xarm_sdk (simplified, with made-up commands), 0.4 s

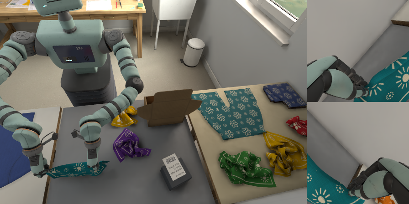R 671 -101 937, 0 0 -100, 100 -1 0, 0, tips 11 35 105, 19 40 105, 3 41 106. L 672 100 937, 0 0 -100, -100 1 0, 0, tips 12 -30 106, 18 -42 105, 4 -42 106. Base. Camera 908 277 1704, -58 14 -80, 15 99 6
right.set_servo_cartesian([671.0, -100.9, 936.8, -179.8, -0.2, 89.5])
right.set_gripper_position(0)
right.move_thumb(11.3, 34.8, 105.3)
right.move_index(18.8, 39.7, 104.7)
right.move_middle(2.6, 41.4, 106.5)
left.set_servo_cartesian([672.1, 99.9, 936.8, 180.0, 0.2, -90.6])
left.set_gripper_position(0)
left.move_thumb(12.2, -30.3, 105.9)
left.move_index(18.3, -41.6, 105.3)
left.move_middle(4.1, -42.5, 106.1)
base.move(0.0, 0.0, 0.0)

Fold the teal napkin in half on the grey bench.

right.set_servo_cartesian([653.3, -102.3, 914.3, -179.8, -0.2, 89.5])
right.move_thumb(13.3, 47.7, 101.0)
right.move_index(16.5, 30.9, 101.1)
right.move_middle(3.6, 35.6, 103.4)
left.set_servo_cartesian([655.2, 99.2, 914.9, 180.0, 0.2, -90.5])
left.move_thumb(13.2, -47.2, 100.2)
left.move_index(16.2, -32.6, 101.6)
left.move_middle(4.2, -37.1, 103.3)
base.move(-0.1, 0.1, 0.0)
